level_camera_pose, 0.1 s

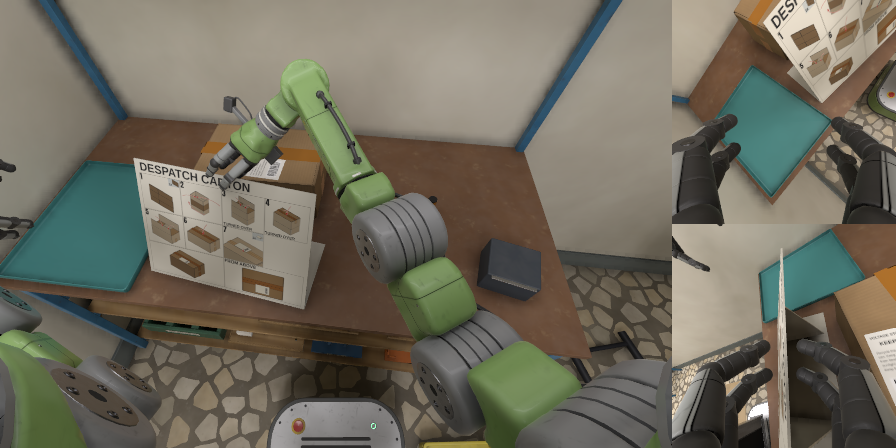R -233 475 456, -72 69 -13, 24 42 88, 29, tips 19 -22 146, 18 22 146, -18 22 146, -18 -22 146. L -592 436 355, 22 86 46, 48 31 -82, 105, tips 18 60 147, 18 -60 147, -18 -60 147, -18 61 147. Base. Head 0 55. Camera 745, 0 82 57, 100 0 0
R442619364428569487524542588029t500500500i500500500m500500500r500500500 L352609339522586546548531418105t500500500i500500500m500500500r500500500 B500500500 E500500

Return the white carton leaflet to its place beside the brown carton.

R448610366429569487524542588030t500499500i500501500m500501500r500499500 Li500501500m500499500
